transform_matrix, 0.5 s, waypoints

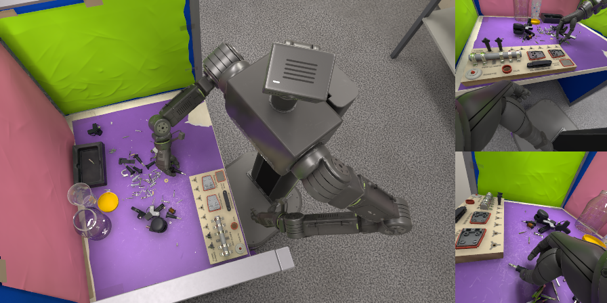R 302 -193 29, -24 37 -90, 85 53 0, 11, tips 13 23 105, 12 56 105, 5 37 62, -9 34 55, -18 33 50. L 119 127 41, -48 -49 -73, -88 30 38, 81, tips 13 10 103, 18 -89 104, 3 -90 105, -11 -90 102, -24 -88 86. Base. Camera 457 249 1385, -25 -26 -93, -79 61 4
right matrix: -0.479 0.845 -0.237 0.302 0.759 0.534 0.372 -0.193 0.441 -0.002 -0.897 0.029; gripper: 0.011; thumb: 0.013 0.023 0.105; index: 0.012 0.056 0.105; middle: 0.005 0.037 0.062; ring: -0.009 0.034 0.055; little: -0.018 0.033 0.050
left matrix: -0.035 -0.876 -0.482 0.119 -0.818 0.302 -0.490 0.127 0.574 0.377 -0.727 0.041; gripper: 0.081; thumb: 0.013 0.010 0.103; index: 0.018 -0.089 0.104; middle: 0.003 -0.090 0.105; ring: -0.011 -0.090 0.102; little: -0.024 -0.088 0.086
base: 0.000 0.000 0.000

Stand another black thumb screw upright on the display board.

right matrix: -0.468 0.853 -0.230 0.298 0.767 0.521 0.374 -0.192 0.439 -0.002 -0.898 0.010; gripper: 0.009; thumb: 0.012 0.026 0.105; index: 0.012 0.053 0.105
left matrix: -0.034 -0.876 -0.482 0.119 -0.818 0.302 -0.490 0.127 0.574 0.377 -0.727 0.041
